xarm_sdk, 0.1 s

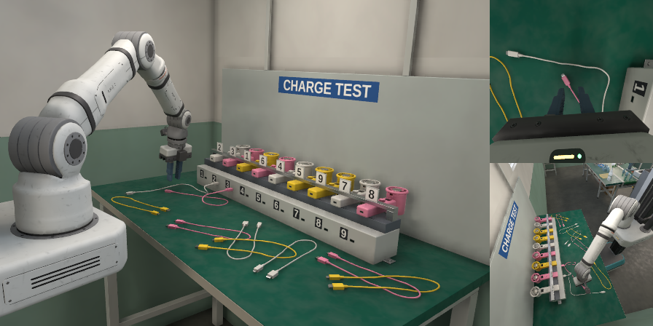R 636 355 63, 1 17 -98, 100 -1 1, 26. Base. Camera -268 -822 472, 72 66 -23, 68 -73 2
arm.set_servo_cartesian([635.9, 355.0, 63.0, 179.4, -10.1, 89.4])
arm.set_gripper_position(199)
base.move(0.0, 0.0, 0.0)

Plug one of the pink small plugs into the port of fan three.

arm.set_servo_cartesian([625.9, 368.6, 58.6, 179.4, -10.0, 103.3])
base.move(0.1, 0.0, 0.0)
